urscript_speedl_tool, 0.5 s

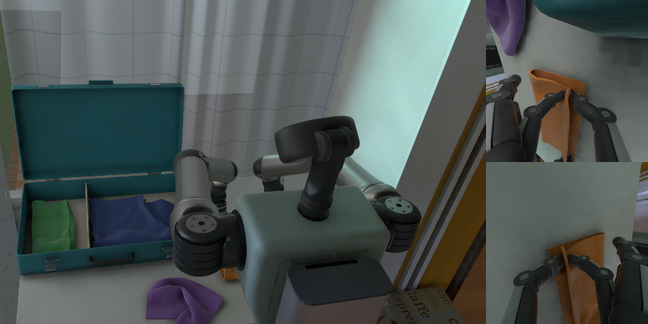R 303 1292 1286, 24 85 -47, 20 -52 -83, 0, tips 0 -10 142, 23 77 145, 0 6 143, -23 89 140. L 97 1289 1220, 21 85 -48, -21 51 83, 0, tips 0 9 145, 23 -78 145, 0 -8 148, -23 -87 142. Base. Camera 1320, 8 59 80, 99 -13 0

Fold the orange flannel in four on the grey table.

speedl(in_tool([0.000, -0.003, -0.004, 0.02, 0.00, 0.00]), a=5) # right
rq_move(255) # right
set_thumb([0.000, -0.008, 0.007]) # right
set_index([0.000, 0.005, -0.003]) # right
set_middle([0.000, 0.010, 0.010]) # right
set_ring([0.000, 0.003, -0.002]) # right
speedl(in_tool([-0.001, 0.004, -0.003, 0.00, 0.00, 0.00]), a=5) # left
rq_move(255) # left
set_thumb([0.000, 0.026, 0.017]) # left
set_index([0.000, -0.022, -0.011]) # left
set_middle([0.000, -0.034, 0.030]) # left
set_ring([0.000, -0.008, -0.007]) # left
set_base([0.000, 0.000, 0.000])
